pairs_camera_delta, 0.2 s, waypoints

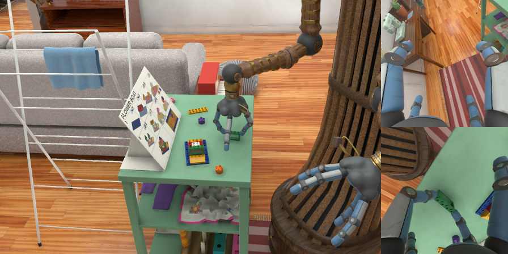R 186 19 1823, 7 82 56, -96 -10 26, 59, tips 0 -39 178, 138 0 163, 0 39 178, -140 0 163. L 344 211 1107, -71 62 34, -17 -61 77, 195, tips 0 110 179, 110 0 179, 0 -110 179, -110 0 179. Base. Camera 1869, -7 -82 -57

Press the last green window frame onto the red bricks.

R: position x=-4 y=-11 z=-9 rotation rx=-0.1 ry=-0.2 rz=-0.1 grip=-15 thumb thumb_x=+0 thumb_y=+7 thumb_z=-3 index index_x=-8 index_y=+0 index_z=+5 middle middle_x=+0 middle_y=-10 middle_z=-4 ring ring_x=+8 ring_y=+0 ring_z=+6 | base forward=+0 left=+0 turn_left=+0.0
